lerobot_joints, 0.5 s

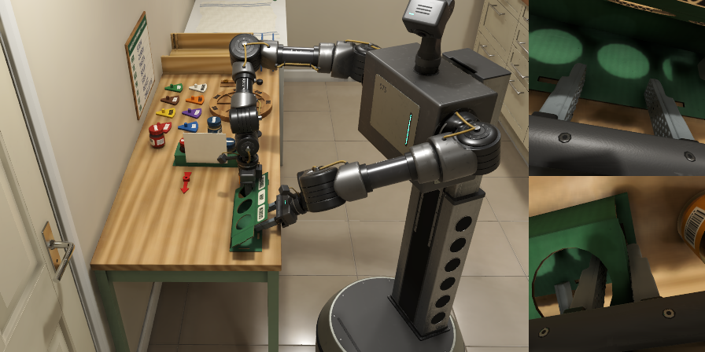R joints 96 31 -124 108 -59 -4 6, 473 -247 33, 0 0 -100, -37 -93 0, 23. L joints 74 -15 -126 94 -44 -78 -17, 481 -133 17, 81 -34 -48, -39 -92 0, 60. Torso joints 737. Base. Camera 931 1098 1141, -29 -76 -59, -93 36 -1
{"right_j1.pos": 95.6, "right_j2.pos": 31.2, "right_j3.pos": -123.8, "right_j4.pos": 108.2, "right_j5.pos": -59.3, "right_j6.pos": -4.3, "right_j7.pos": 6.3, "right_grip.pos": 21, "left_j1.pos": 74.5, "left_j2.pos": -15.1, "left_j3.pos": -125.7, "left_j4.pos": 93.8, "left_j5.pos": -43.5, "left_j6.pos": -77.9, "left_j7.pos": -17.3, "left_grip.pos": 55, "t1.pos": 737.2, "forward.pos": 0.0, "left.pos": 0.0, "turn_left.pos": 0.0}

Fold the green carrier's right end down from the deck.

{"right_j1.pos": 93.1, "right_j2.pos": 30.5, "right_j3.pos": -124.5, "right_j4.pos": 103.7, "right_j5.pos": -58.0, "right_j6.pos": -4.5, "right_j7.pos": 3.0, "right_grip.pos": 17, "left_j1.pos": 74.6, "left_j2.pos": -15.4, "left_j3.pos": -126.5, "left_j4.pos": 92.8, "left_j5.pos": -42.8, "left_j6.pos": -75.4, "left_j7.pos": -17.3, "left_grip.pos": 55, "t1.pos": 736.3, "forward.pos": 0.0, "left.pos": 0.0, "turn_left.pos": 0.0}
